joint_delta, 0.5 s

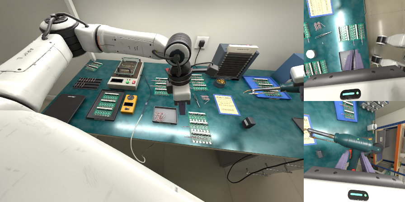R joints 112 31 -117 76 -108 88 -146, 637 -363 234, 32 -56 -76, 3 -80 61, 43. L joints 95 32 -93 109 -88 74 8, 432 42 142, 8 -23 -97, -93 -36 1, 7. Torso joints 304. Base. Head 27 50. Camera 139 35 519, 57 29 -76, 45 -89 0

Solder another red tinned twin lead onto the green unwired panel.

R501499499502498502502499 L517613528508533528448502 B500500500 E499500
